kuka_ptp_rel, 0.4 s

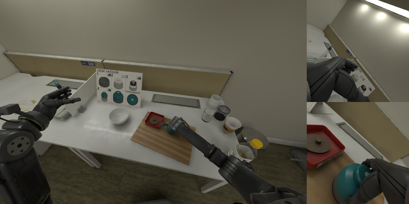R joints 24 26 -42 88 1 -73 65, 548 -197 53, 0 0 -100, 91 -41 0, 81, tips 13 -6 104, 19 97 98, 3 96 102, -11 91 102, -24 91 84. L joints 7 19 22 144 38 -70 86, 477 254 459, 67 -73 -11, -73 -68 4, 81, tips 13 10 103, 18 -89 104, 3 -89 105, -11 -90 102, -24 -88 86. Torso joints 794. Base. Camera 135 -9 718, 72 -8 -69, -11 -99 0

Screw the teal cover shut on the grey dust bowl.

R: PTP_REL {A1 6.90, A2 12.87, A3 -9.95, A4 -2.44, A5 36.15, A6 26.81, A7 -46.83}
R: SET_thumb({thumb_x -1.3, thumb_y -16.6, thumb_z -7.7})
R: SET_index({index_x -0.9, index_y 10.0, index_z -6.0})
R: SET_middle({middle_x 0.0, middle_y 5.9, middle_z -4.0})
R: SET_ring({ring_x -0.2, ring_y 7.6, ring_z -4.6})
R: SET_little({little_x 0.0, little_y 4.3, little_z -3.1})
L: PTP_REL {A1 0.01, A2 0.00, A3 -0.01, A4 -0.08, A5 0.01, A6 0.04, A7 -0.03}
